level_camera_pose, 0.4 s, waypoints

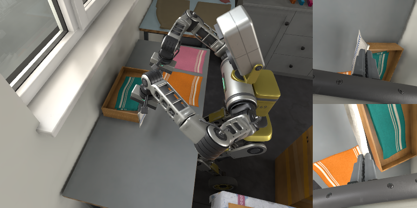R 6 717 739, -24 97 9, -91 -25 32, 3. L -66 717 537, -24 97 9, -91 -26 32, 2. Base. Camera 931, 0 78 62, 100 0 0
R501679435476597509409475532003 L484679384476597509409474532002 B500500500

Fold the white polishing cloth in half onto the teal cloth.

R501679436474596509409473531000 L483679386474596510409472531000
